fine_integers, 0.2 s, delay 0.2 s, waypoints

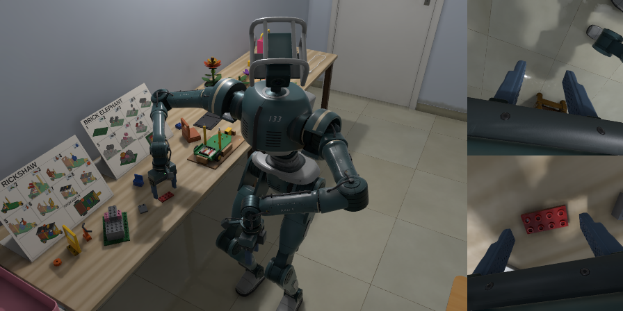R 345 -324 39, 1 0 -100, 99 -11 1, 86. L 448 204 105, -1 2 -100, -96 -27 0, 50. Base. Camera 1216 755 1194, -63 -51 -59, -62 78 -2
34459,-32440,3870,23379,20971,132,8637,44808,20380,10549,-24935,18972,292,4966,0,0,0

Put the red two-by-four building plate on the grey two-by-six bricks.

34782,-32322,1069,23411,21023,114,8637,44819,20372,10539,-24903,18918,338,4966,47,19,-11
